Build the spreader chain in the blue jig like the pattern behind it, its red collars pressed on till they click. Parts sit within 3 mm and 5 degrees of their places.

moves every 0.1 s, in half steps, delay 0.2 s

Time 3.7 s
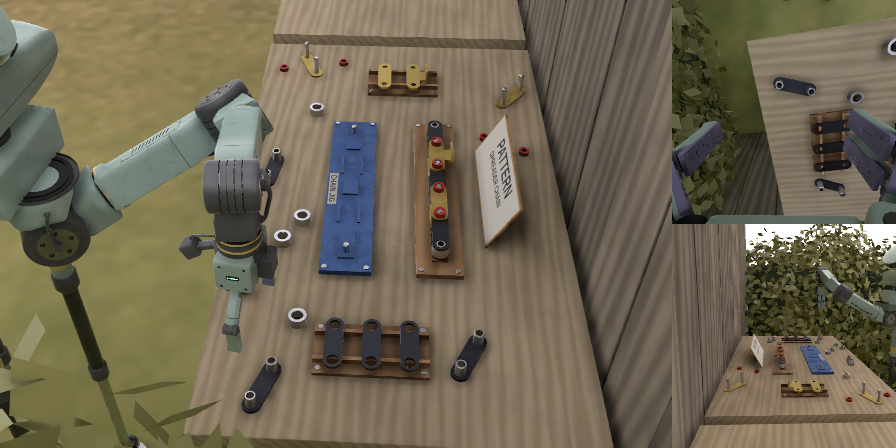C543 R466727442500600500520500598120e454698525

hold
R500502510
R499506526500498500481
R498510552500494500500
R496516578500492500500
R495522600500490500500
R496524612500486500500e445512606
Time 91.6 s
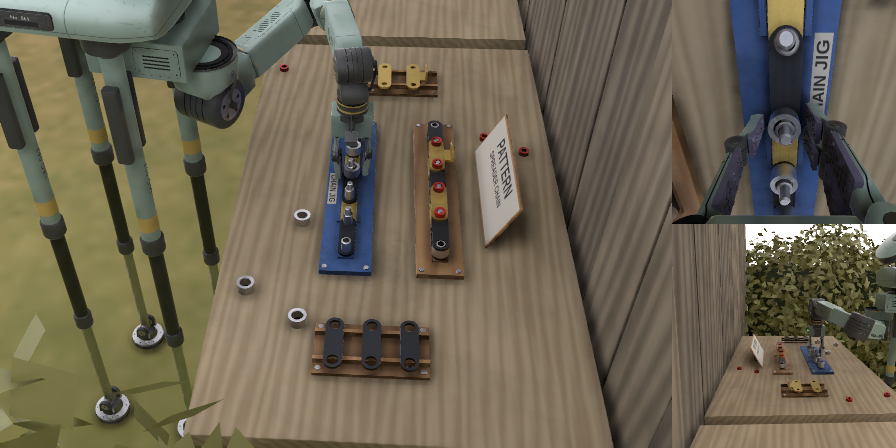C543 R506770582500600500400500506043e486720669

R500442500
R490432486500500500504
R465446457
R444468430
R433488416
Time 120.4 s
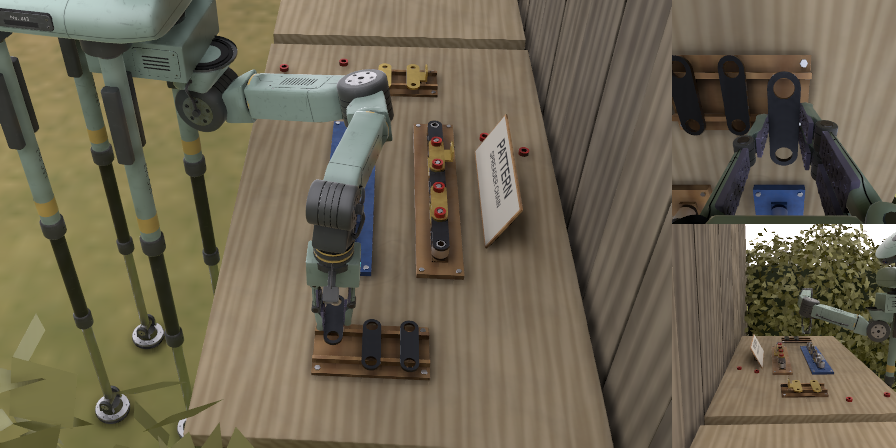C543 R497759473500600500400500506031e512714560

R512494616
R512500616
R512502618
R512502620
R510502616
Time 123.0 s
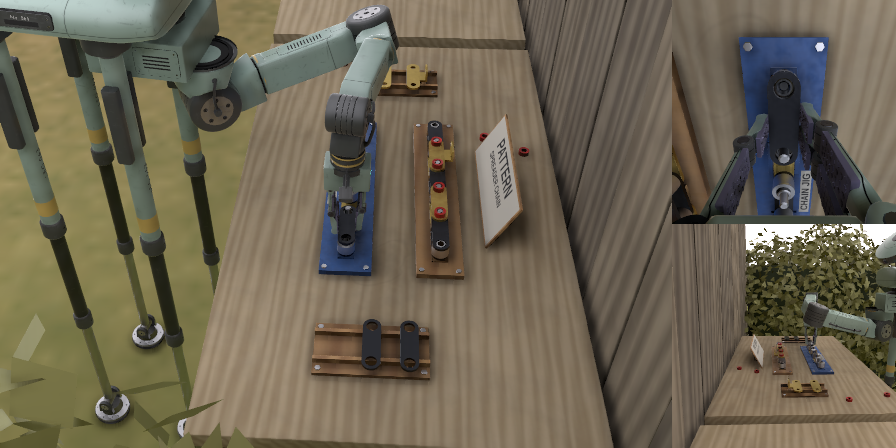C543 R503766534500600500400500506031e517715623

R500504500
hold
hold
R500502500500500498511
hold
hold
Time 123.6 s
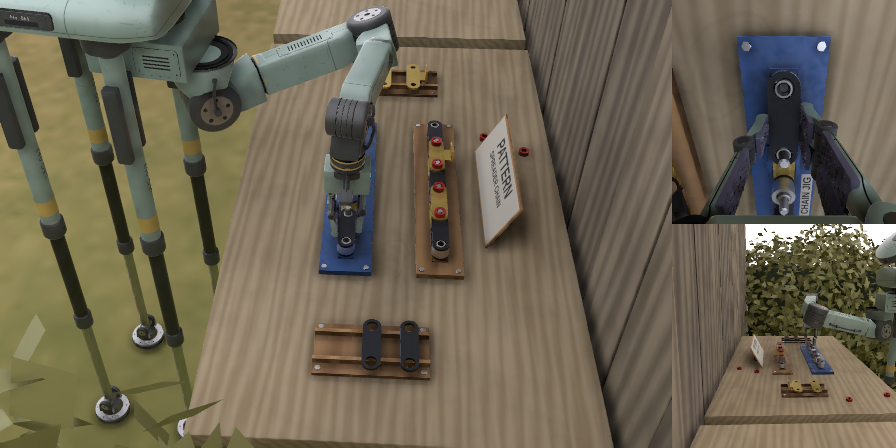C543 R503767534500600500400500506031e517716623

hold
hold
hold
hold
hold
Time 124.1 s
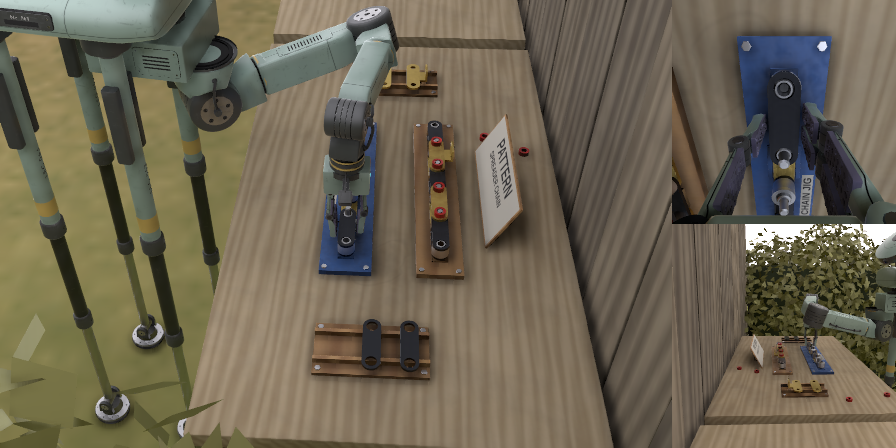C543 R503767534500600500400500506042e517716623

R500492500
R500478500
R500458498
R500436496
R505438470500500500504
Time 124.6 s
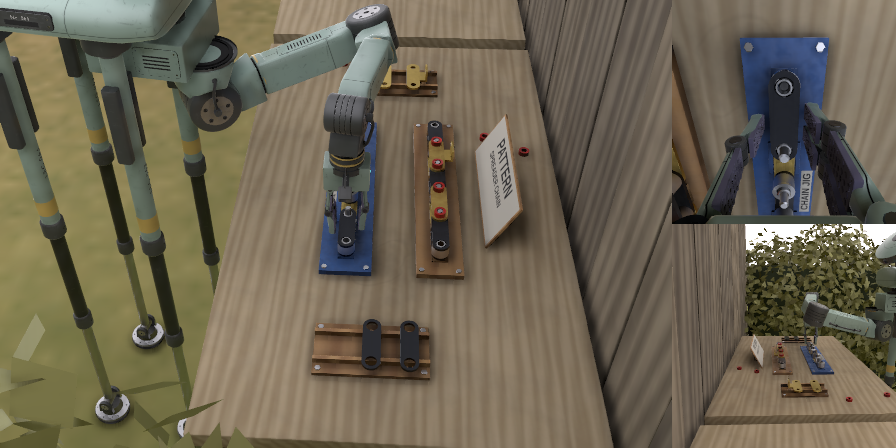C543 R503764534501600500400501506042e517715623

R512460428
R515484395
R516496387
R516500389
R514502389
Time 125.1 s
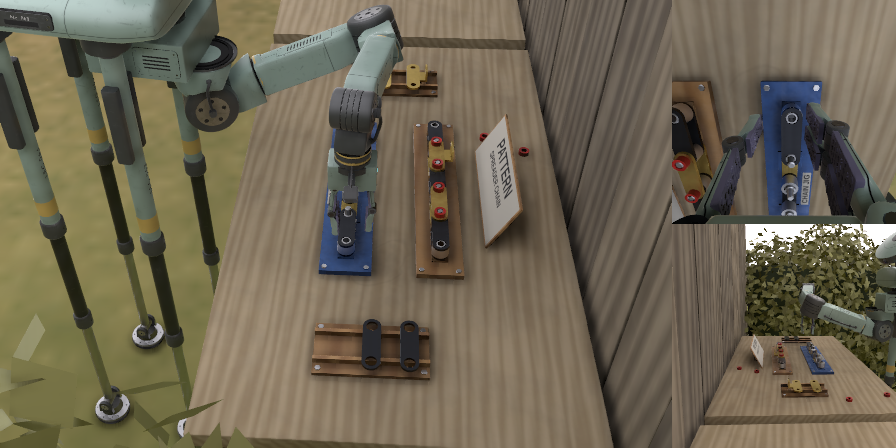C543 R506753517500600500400500506046e518707608

R516502385
R516502385
R516508389
R516518389
R515536403
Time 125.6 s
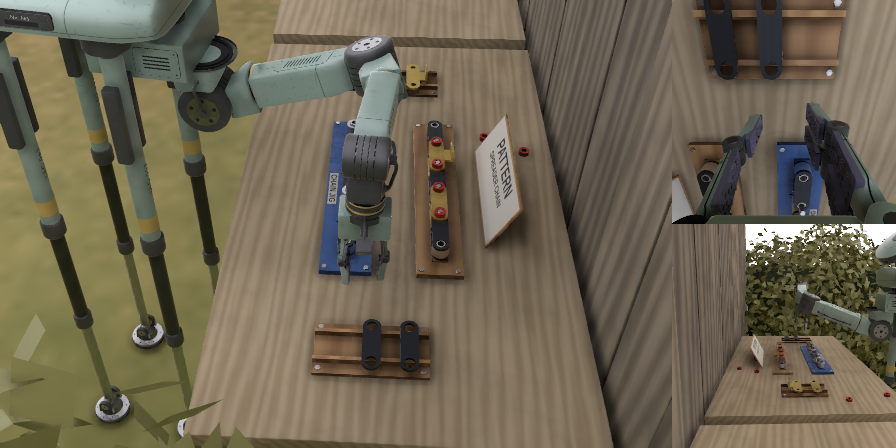C543 R510753486500600501400500506046e516707578

R512554430
R509558460498498498500
R503548482
R502530494
hold
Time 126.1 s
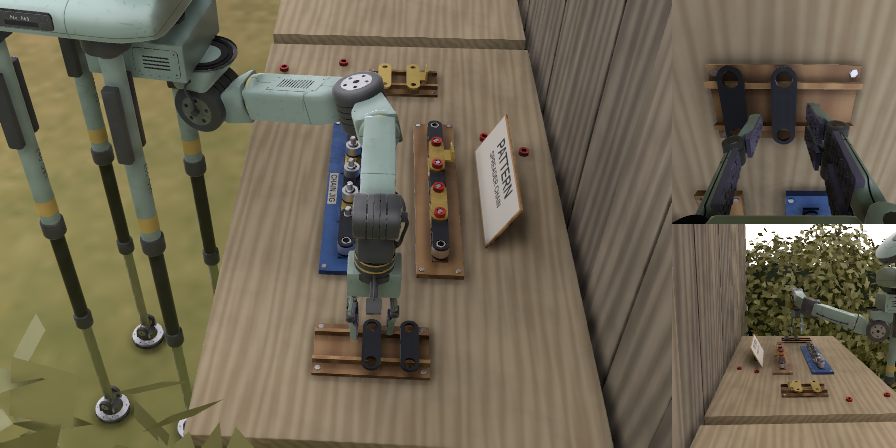C543 R513764467500600501400500506046e510713556

hold
hold
R498514502
R498526502
R500528500
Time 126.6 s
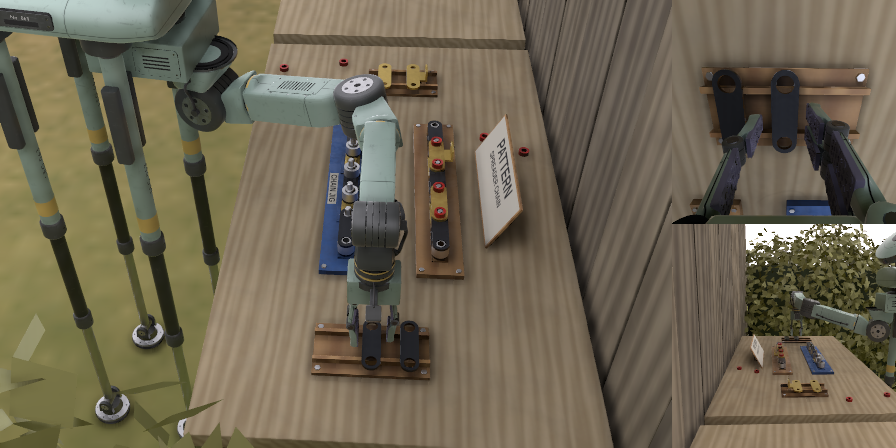C543 R513767466501600500400501506046e510715556

R500522500500502500473
R500514500
hold
hold
hold
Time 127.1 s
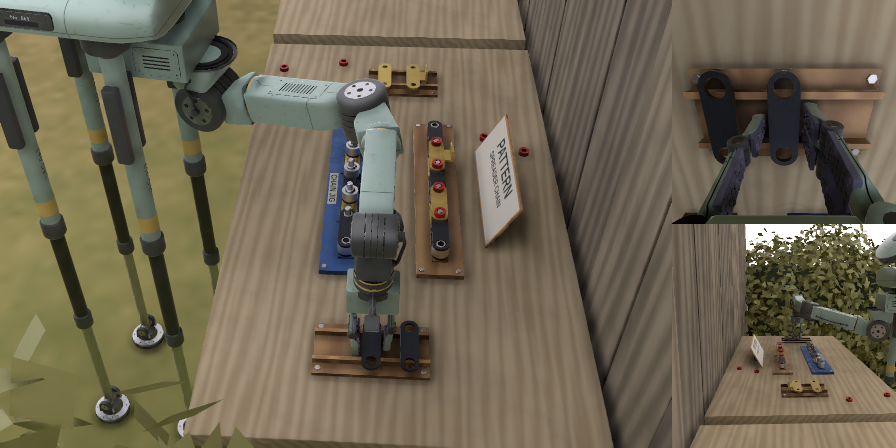C543 R513772467501600500400500506035e511718557

hold
hold
hold
R500496500
R500484500
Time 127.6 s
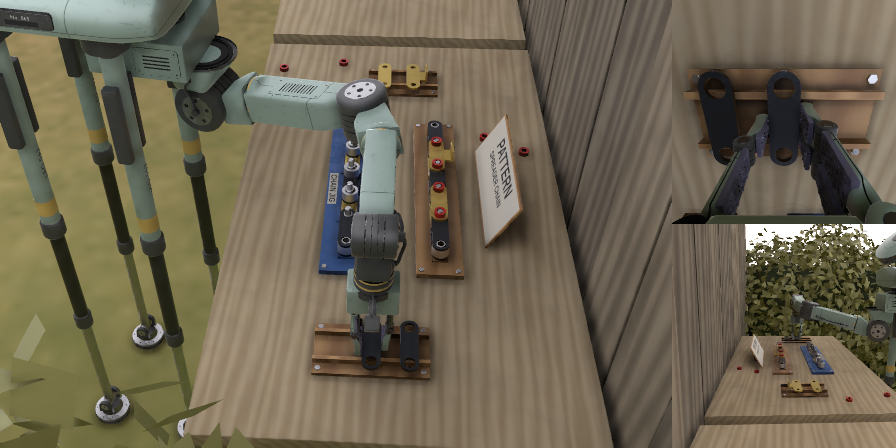C543 R513772467500600500400500506031e511718557

R500466504
R499444516
R497430536
R496438570
R495458598e531482593
